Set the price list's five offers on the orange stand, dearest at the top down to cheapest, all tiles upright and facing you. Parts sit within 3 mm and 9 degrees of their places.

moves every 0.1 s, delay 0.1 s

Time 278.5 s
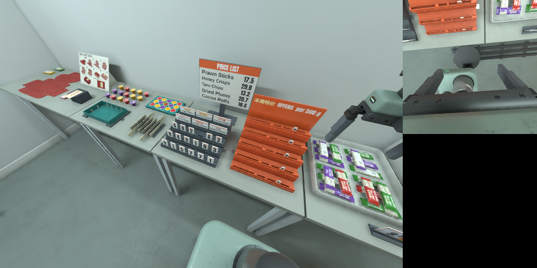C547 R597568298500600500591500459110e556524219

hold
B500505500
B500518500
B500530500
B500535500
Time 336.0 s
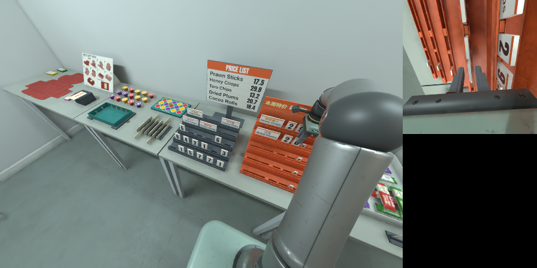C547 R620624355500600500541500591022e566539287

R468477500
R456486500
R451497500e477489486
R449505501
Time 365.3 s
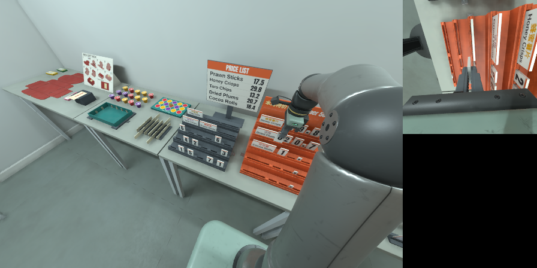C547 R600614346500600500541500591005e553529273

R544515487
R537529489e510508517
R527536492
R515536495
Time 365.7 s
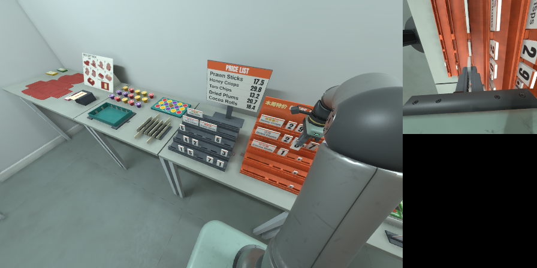C547 R614624342499600500540500591005e558533279

R507529497
R501520500
R500511500
R500504500
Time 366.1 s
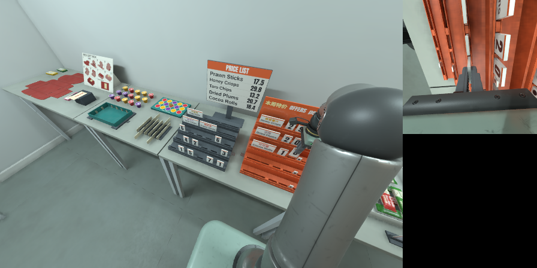C547 R616634342500600500541500591005e560535283

hold
hold
R500504500
R500509500
R500513500
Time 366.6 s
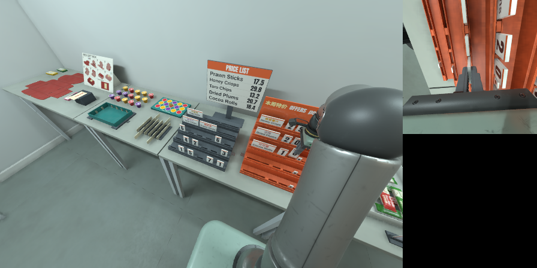C547 R616635342500600500541500591005e560535284

R500513500
R500509500
hold
hold
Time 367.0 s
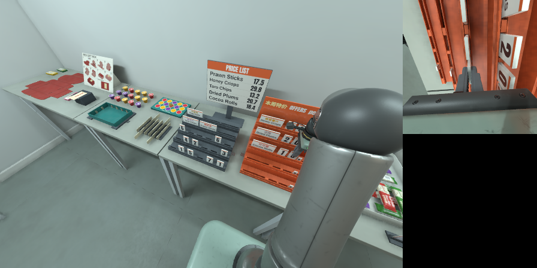C547 R616640342500600500541500591005e561536285

hold
R500500500500501500517
hold
hold
hold
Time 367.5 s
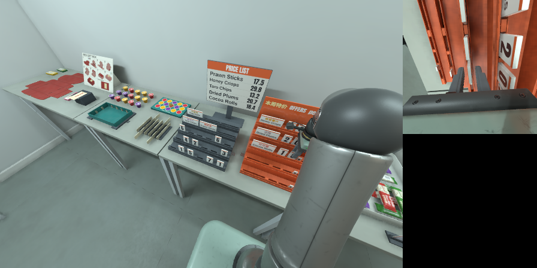C547 R616640342500600500541500591022e561536285

R499494500
R498483501
R489475503
R474474507
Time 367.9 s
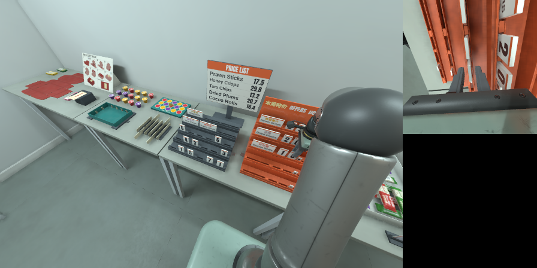C547 R615635342500600500541500591022e559534282

R461480512
R453489514e480494491
R450497515e480496494
R449501515e483498496
